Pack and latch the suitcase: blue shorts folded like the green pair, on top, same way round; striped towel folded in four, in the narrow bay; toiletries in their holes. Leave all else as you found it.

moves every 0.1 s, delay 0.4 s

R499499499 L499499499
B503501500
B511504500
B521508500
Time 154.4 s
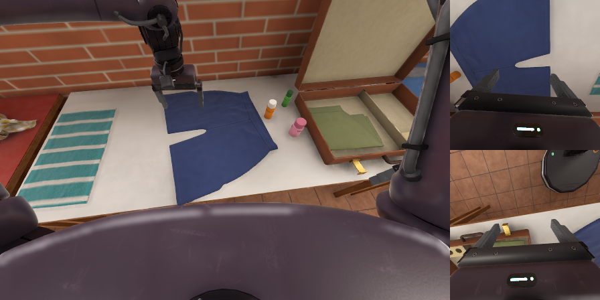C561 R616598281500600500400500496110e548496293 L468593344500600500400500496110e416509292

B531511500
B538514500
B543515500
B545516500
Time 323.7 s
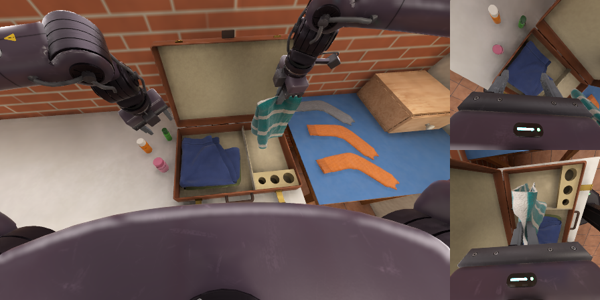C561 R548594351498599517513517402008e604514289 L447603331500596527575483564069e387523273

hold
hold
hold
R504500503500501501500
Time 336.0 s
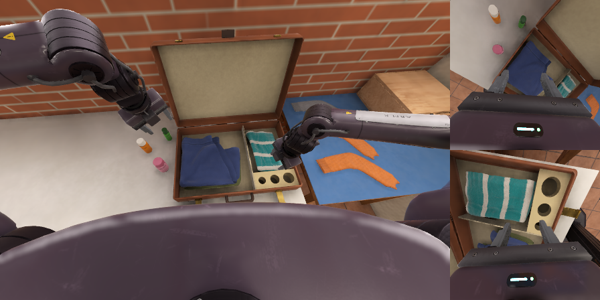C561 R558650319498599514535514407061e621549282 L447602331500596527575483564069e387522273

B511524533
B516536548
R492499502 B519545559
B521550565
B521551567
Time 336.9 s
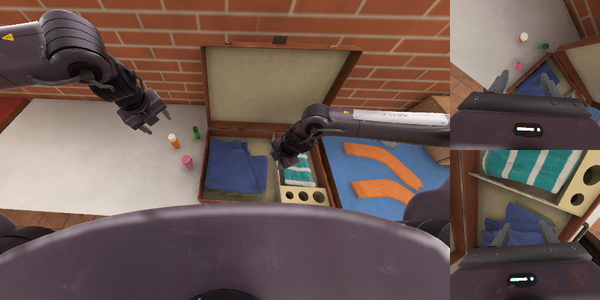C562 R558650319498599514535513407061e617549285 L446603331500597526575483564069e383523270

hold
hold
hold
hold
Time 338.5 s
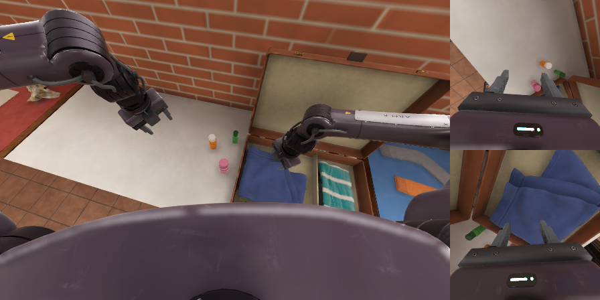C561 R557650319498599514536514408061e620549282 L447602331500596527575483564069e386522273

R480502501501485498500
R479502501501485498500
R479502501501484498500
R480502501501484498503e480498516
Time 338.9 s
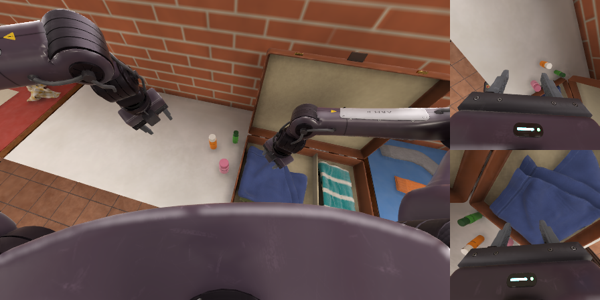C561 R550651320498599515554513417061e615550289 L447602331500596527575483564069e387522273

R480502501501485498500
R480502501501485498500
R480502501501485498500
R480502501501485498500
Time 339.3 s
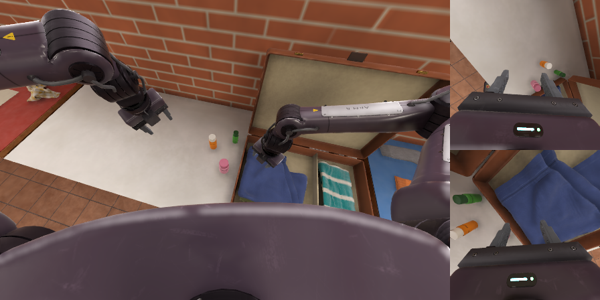C561 R540652321497599515574512434067e606550298 L447602331500596527575483564069e387522273

R480502501501485498500
R480502501501485498504
R480502501501485498500
R480502502501485498505
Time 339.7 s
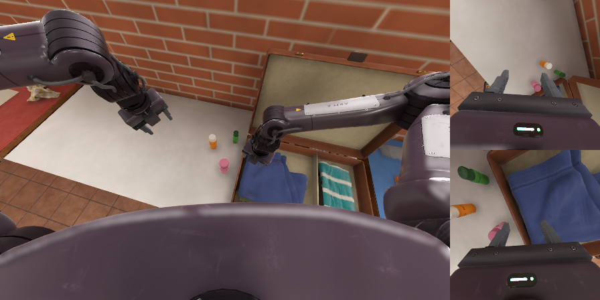C561 R531654322497599516588510453067e597551304 L447602331500596527575483564069e387522273

R480501502501485498500
R480501501501485498506
R480502501501485498500e477497508
R480502501500485498500
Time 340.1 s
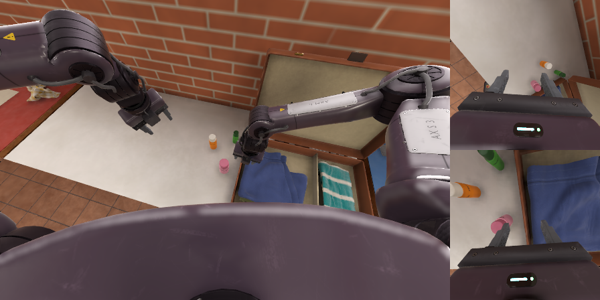C561 R523655323497599516596508472067e591551308 L447602331500596527575483564069e387522273

R480502501501485498500
R481502501501486498500
R483502501501487498500
R485501501501488499503
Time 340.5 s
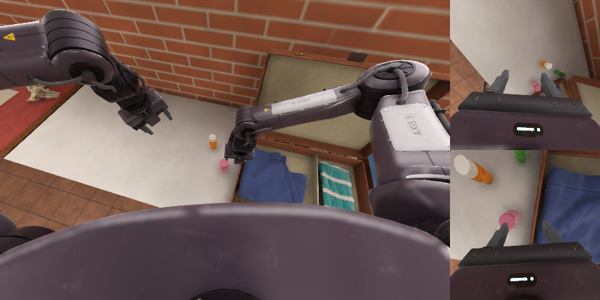C561 R514656324496599517600505495073e581551311 L447603331500596527575482564069e387523273

R489501500500491499500
R493500500500494499500
hold
hold
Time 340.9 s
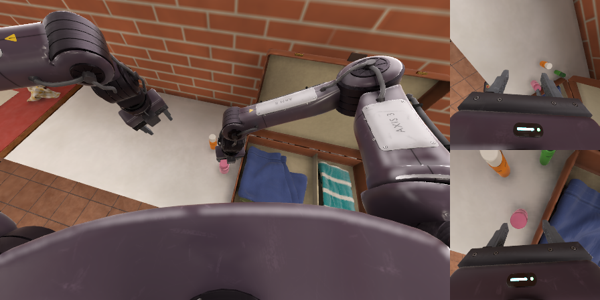C561 R505657325496599517599501517073e572551314 L447603331500596527575482564069e387523273

hold
hold
hold
hold
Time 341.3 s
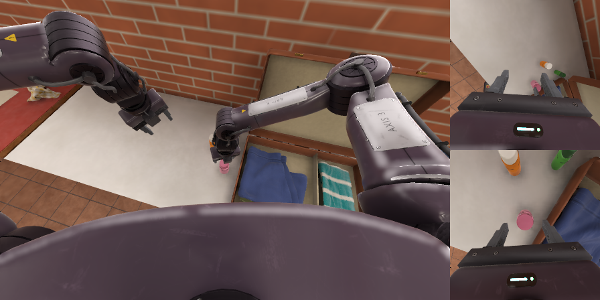C561 R502658325496599516596500527073e569551314 L447603331500596527575482564069e387523273

hold
hold
hold
hold
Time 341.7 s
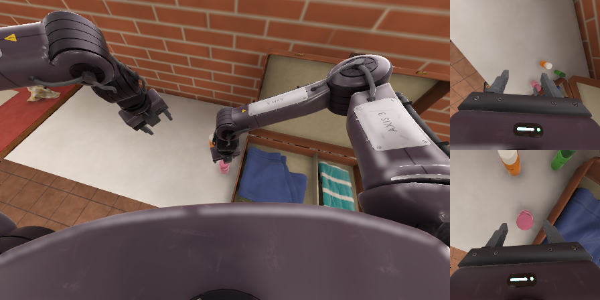C561 R502658325496599516596500527076e569551314 L447603331500596527575482564069e387523273

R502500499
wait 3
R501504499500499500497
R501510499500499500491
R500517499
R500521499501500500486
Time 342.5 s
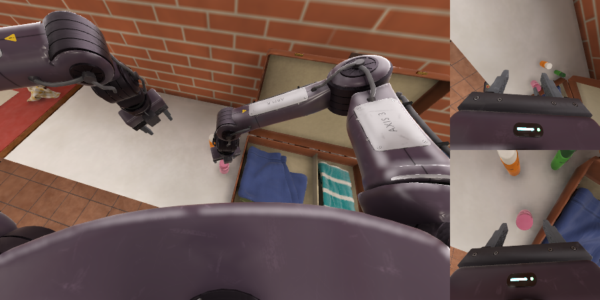C561 R502658325496599516596500527076e569551314 L447603331500596527575482564069e387523273

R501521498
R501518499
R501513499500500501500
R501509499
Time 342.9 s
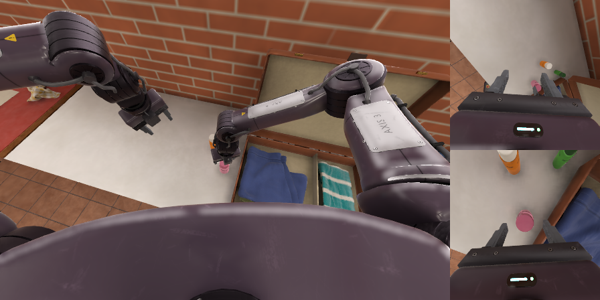C561 R502662325495599516596500527069e568554314 L447603331500596527575482564069e387523273

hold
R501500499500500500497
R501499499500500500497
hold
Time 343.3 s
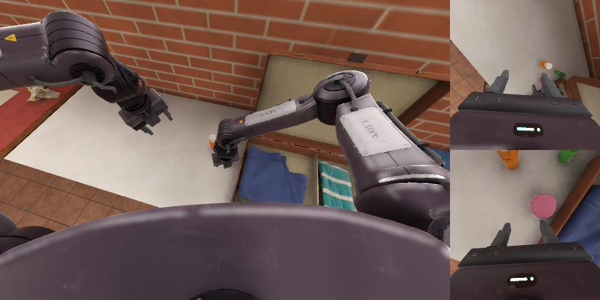C561 R502671325495598517596500527062e566559314 L447603331500596527575482564069e387523273

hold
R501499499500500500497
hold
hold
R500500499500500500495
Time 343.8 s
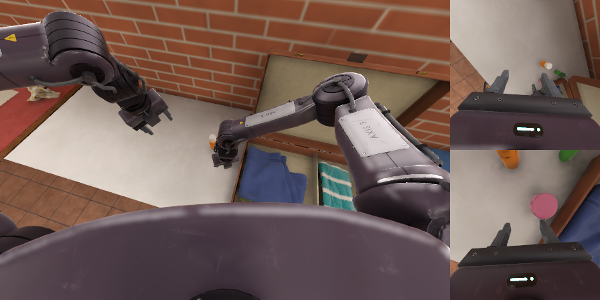C561 R502672325495598517596500527059e566560314 L447603331500596527575482564069e387523273

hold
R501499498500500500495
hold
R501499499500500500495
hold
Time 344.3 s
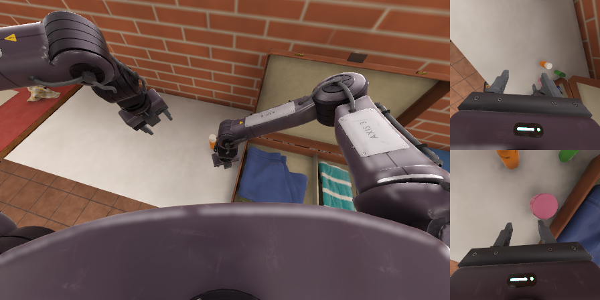C561 R502672325495598517596500527054e566560314 L447603331500596527575482564069e387523273

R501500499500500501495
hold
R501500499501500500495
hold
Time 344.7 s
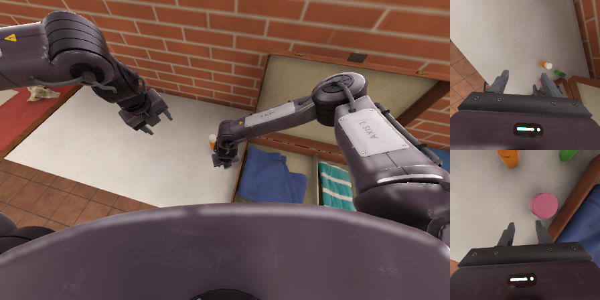C561 R502672325496599516596500527044e566560314 L447603331500596527575482564069e387523273

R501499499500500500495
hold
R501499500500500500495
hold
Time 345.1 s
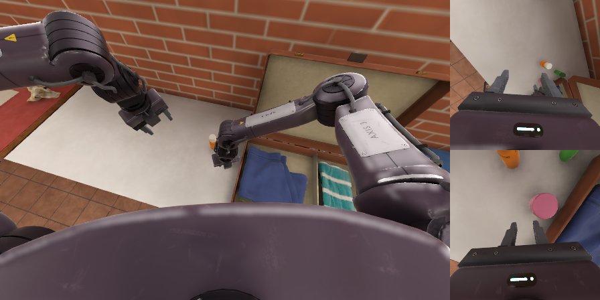C561 R502672325495598517596500527034e566560314 L447603331500596527575482564069e387523273

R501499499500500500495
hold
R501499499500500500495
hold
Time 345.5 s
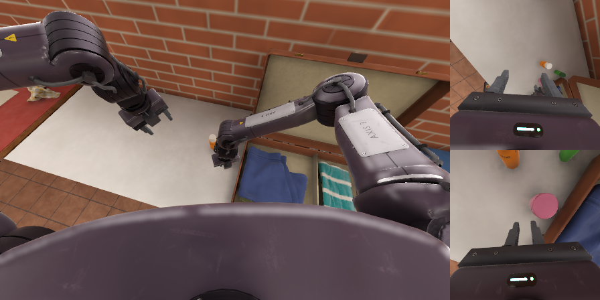C561 R502672325495598517596500527024e566560314 L447603331500596527575482564069e387523273

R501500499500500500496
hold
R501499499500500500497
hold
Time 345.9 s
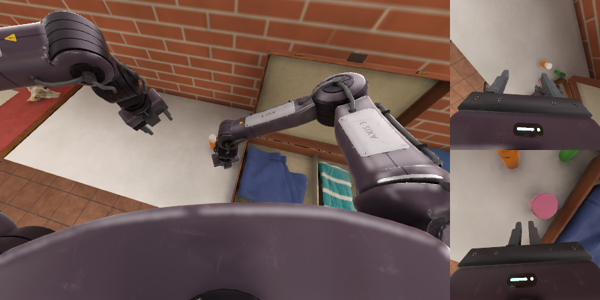C561 R502672325495598517596500527014e566560314 L447603331500596527575482564069e387523273

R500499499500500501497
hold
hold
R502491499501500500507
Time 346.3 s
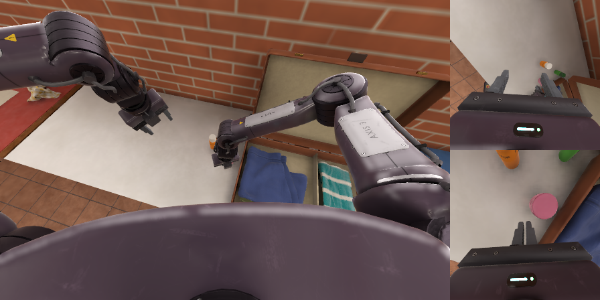C561 R502672325495599517596500527004e566560314 L447603331500596527575482564069e387523273

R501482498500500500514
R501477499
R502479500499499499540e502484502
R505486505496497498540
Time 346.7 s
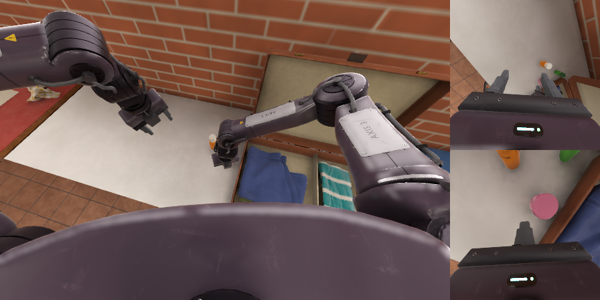C561 R501672325495598516596501527000e566560314 L447603331500596527575482564069e387523273

R509494511492495496540
R511497518491494497535
R513498521492494497531
R513499519494496498500
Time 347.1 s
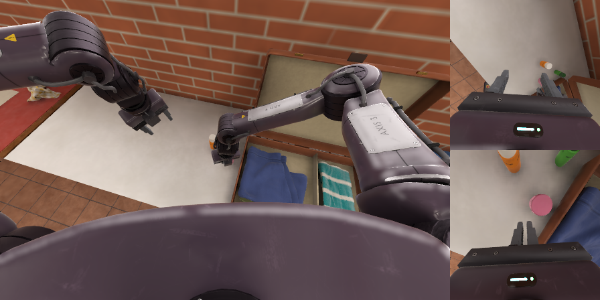C561 R502663325495599516596500528015e568554314 L447603331500596527575482564069e387523273

R509499514496497499500
R506499507
hold
R501499499
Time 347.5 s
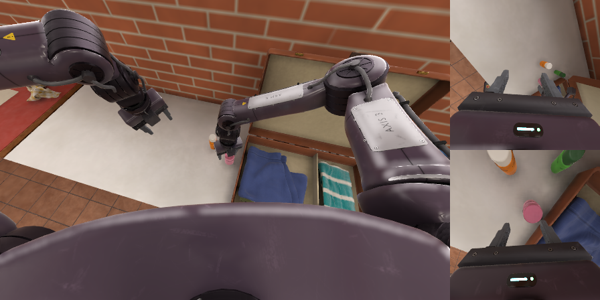C561 R507661334500600503593499537075e567551314 L447602331500596527575482564069e387522273

hold
hold
hold
R501504499
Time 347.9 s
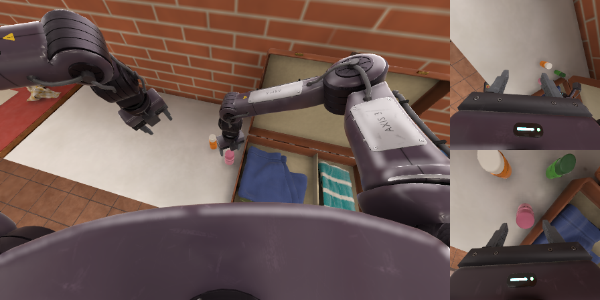C561 R508661336500600500592500538074e567551314 L447602331500596527575482564069e387522273

R501509499500500500496
R501514499
R501517500500500500495
R501519500
R501519500
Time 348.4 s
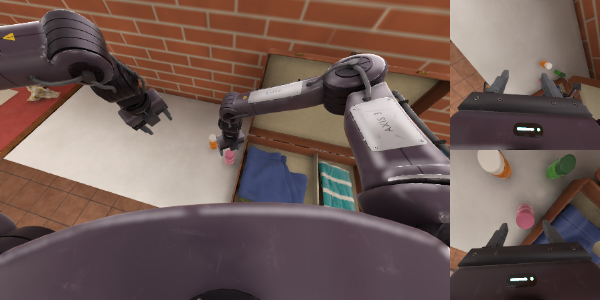C561 R508662337500600500592500538074e567551314 L447602331500596527575482564069e387522273

R501517499500500500495
R501515499
R501511499
R501507499
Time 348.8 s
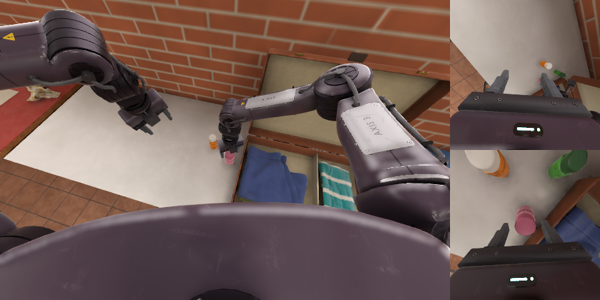C561 R508669337500600500592500538069e564556314 L447602331500596527575482564069e387522273

R501503499
hold
R501499499501500501497
R501499499501500501495
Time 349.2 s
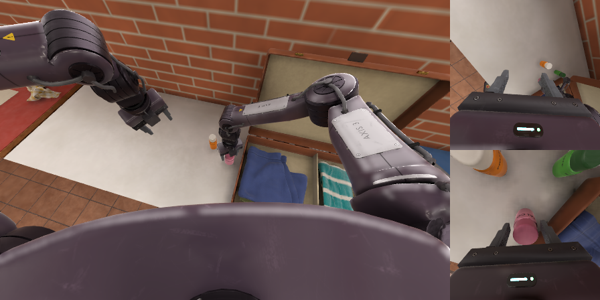C561 R508676337501600500592500538064e562560314 L447602331500596527575482564069e387522273

R501499499500500500500
R501499499500500500497
hold
hold
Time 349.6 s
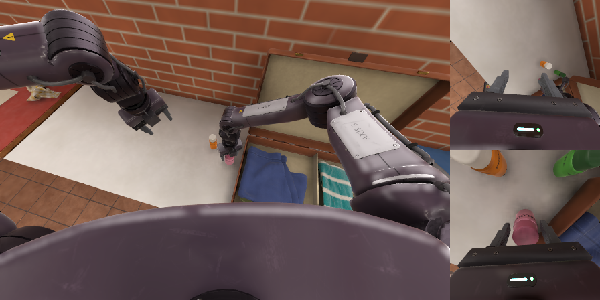C561 R508677337500600500592500539064e563561314 L447602331500596527575482564069e387522273

R501499499500500500496
hold
hold
R501499499500500500495
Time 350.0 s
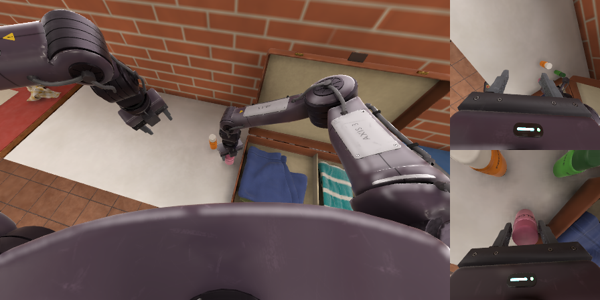C561 R508677337500600500592500539056e563561314 L447602331500596527575482564069e387522273

hold
R501499499500500500495
hold
hold
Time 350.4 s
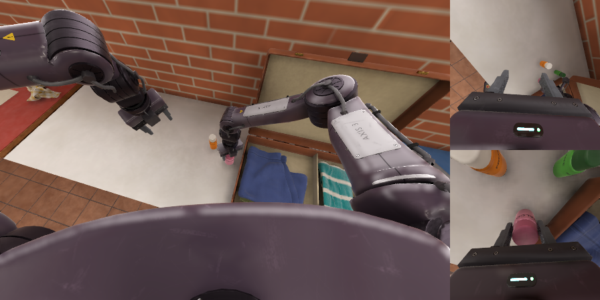C561 R508677337500600500592500539052e562561314 L447602331500596527575482564069e387522273

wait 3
R501489499
R501476499
R502466498500501500500
R505460496500502500500
R517460491500505500500e523473499
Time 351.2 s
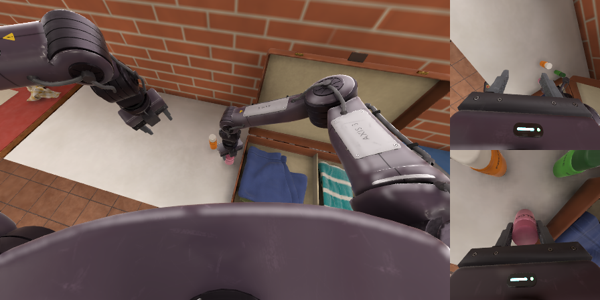C561 R508677337500600500592500539049e562561314 L447602331500596527575482564069e387522273

R529466485500508500500
R536480482499509501500
R537492481499511501500
R539497481500512500500
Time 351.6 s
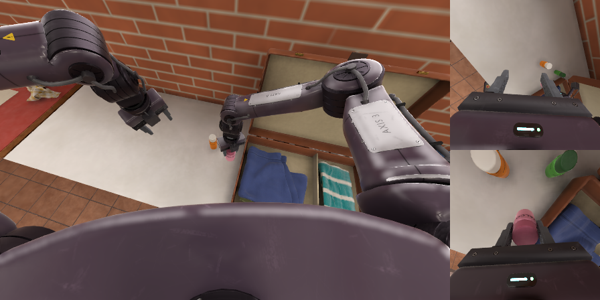C561 R510661336500600501593500536049e568553314 L447602331500596527575482564069e387522273

R539498481500512499500
R541498480500512500500
R542498479500512500500
R543499478500512500500e535497475
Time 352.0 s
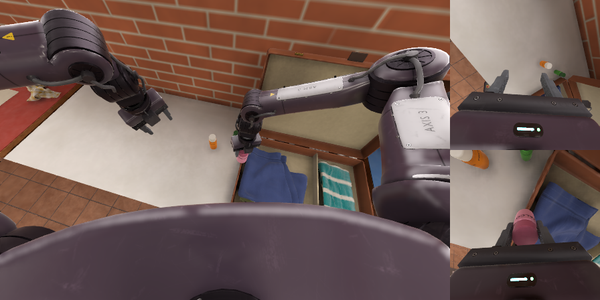C561 R527654328499600500598501519049e588546309 L447602331500596527575482564069e387522273

R544499478500512500500
R543499478499512500500e537505465
R543499478499512500500e537510460
R544499477500512499500
